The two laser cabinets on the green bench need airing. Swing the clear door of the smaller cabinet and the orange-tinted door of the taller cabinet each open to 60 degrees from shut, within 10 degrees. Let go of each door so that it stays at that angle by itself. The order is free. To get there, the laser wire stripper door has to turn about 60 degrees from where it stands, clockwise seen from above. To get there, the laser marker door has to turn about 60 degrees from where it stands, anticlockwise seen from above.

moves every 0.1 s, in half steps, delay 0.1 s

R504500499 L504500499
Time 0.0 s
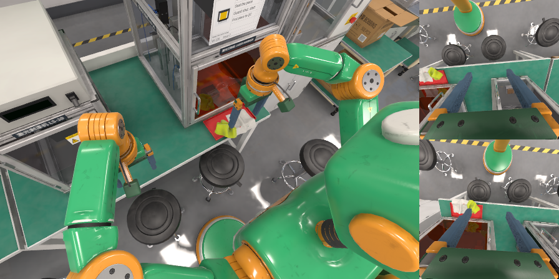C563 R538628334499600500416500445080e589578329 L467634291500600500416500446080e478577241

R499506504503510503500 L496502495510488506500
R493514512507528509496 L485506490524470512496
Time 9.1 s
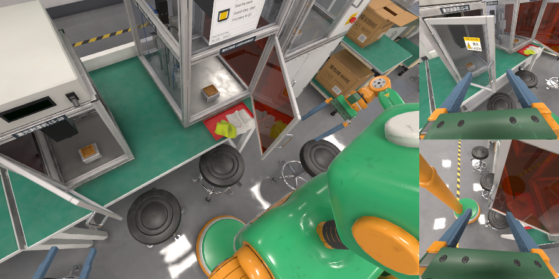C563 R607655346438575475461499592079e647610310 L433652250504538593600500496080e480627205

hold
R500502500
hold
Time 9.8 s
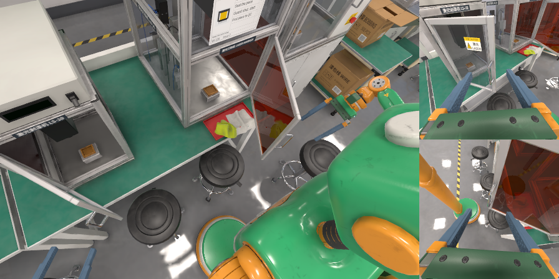C563 R607655346438575475461499592079e647610310 L433652250504538593600500496080e480627205

hold
hold
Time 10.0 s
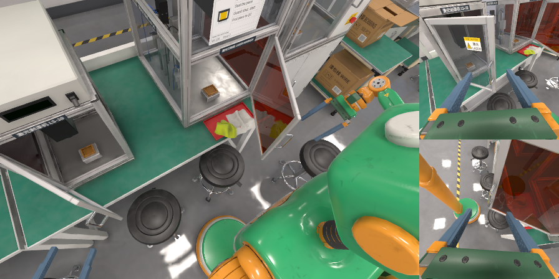C563 R607655346438575475461499592079e647610310 L433652250504538593600500496080e480627205

hold
hold
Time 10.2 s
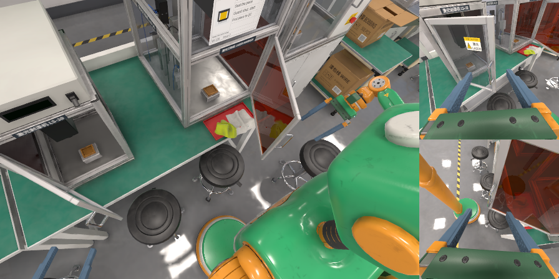C563 R607655346438575475461499592079e647610310 L433652250504538593600500496080e480627205

done
